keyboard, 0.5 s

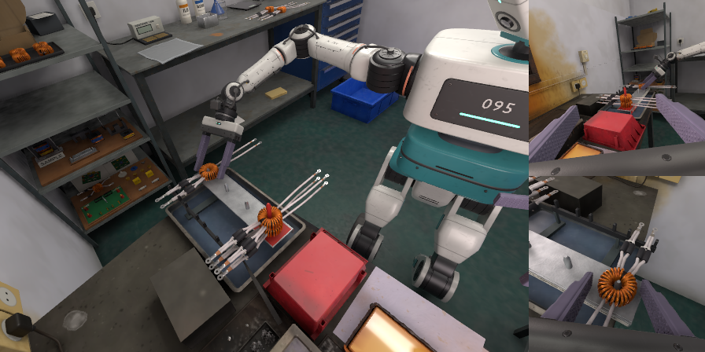R -224 545 567, -35 66 -67, -89 0 46, 79. L 353 365 199, -95 7 32, 32 -1 95, 128. Camera 616, -6 71 70, 100 9 0

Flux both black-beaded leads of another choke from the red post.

R> d34 r61 s27 z5
